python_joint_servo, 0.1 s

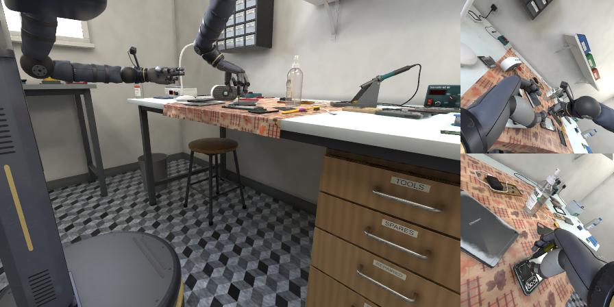R joints 75 -1 -109 67 43 -91 126, 600 -14 816, 12 -9 -99, 69 -71 15, 23, tips 15 28 124, 24 66 126, 6 66 125, -10 40 66, -21 39 60. L joints -17 28 6 103 122 -35 -4, 470 231 905, 29 -96 0, -96 -29 0, 35, tips 15 -22 124, 24 -72 125, 6 -72 125, -10 -40 66, -22 -39 59. Torso joints 703. Base. Camera -69 -724 856, 63 72 -29, 75 -66 0
right.servo_j([1.311, -0.023, -1.897, 1.162, 0.750, -1.593, 2.199])
right.gripper.move(0.023)
right.move_thumb(0.015, 0.028, 0.124)
right.move_index(0.024, 0.066, 0.126)
right.move_middle(0.006, 0.066, 0.125)
right.move_ring(-0.010, 0.040, 0.066)
right.move_little(-0.021, 0.039, 0.060)
left.servo_j([-0.291, 0.486, 0.107, 1.801, 2.122, -0.618, -0.068])
left.gripper.move(0.035)
left.move_thumb(0.015, -0.022, 0.124)
left.move_index(0.024, -0.072, 0.125)
left.move_middle(0.006, -0.072, 0.125)
left.move_ring(-0.010, -0.040, 0.066)
left.move_little(-0.022, -0.039, 0.059)
torso.move(0.703)
base.move(0.000, 0.000, 0.000)

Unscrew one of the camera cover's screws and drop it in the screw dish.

right.servo_j([1.295, -0.030, -1.899, 1.135, 0.754, -1.587, 2.201])
right.move_middle(0.006, 0.067, 0.125)
right.move_ring(-0.010, 0.041, 0.066)
right.move_little(-0.022, 0.039, 0.059)
left.servo_j([-0.286, 0.488, 0.104, 1.797, 2.121, -0.617, -0.065])
left.move_thumb(0.016, -0.022, 0.124)
left.move_index(0.024, -0.071, 0.125)
left.move_little(-0.021, -0.039, 0.059)
